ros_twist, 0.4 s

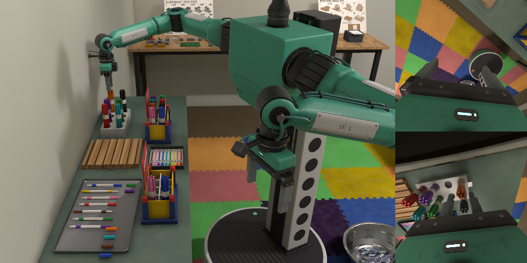R 507 -637 172, 0 0 -100, -40 -92 0, 38. L 436 515 321, 0 0 -100, 0 -100 0, 110. Base. Camera 880 1067 850, -39 -79 -48, -90 44 0

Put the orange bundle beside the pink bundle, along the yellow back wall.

right_twist: {linear: {x: 0.000, y: 0.003, z: -0.046}, angular: {x: 0.00, y: 0.00, z: 0.00}}
right_gripper: {position: 0.038}
left_twist: {linear: {x: 0.000, y: 0.000, z: 0.000}, angular: {x: 0.00, y: 0.00, z: 0.00}}
left_gripper: {position: 0.110}
cmd_vel: {linear: {x: 0.000, y: 0.000}, angular: {z: 0.000}}
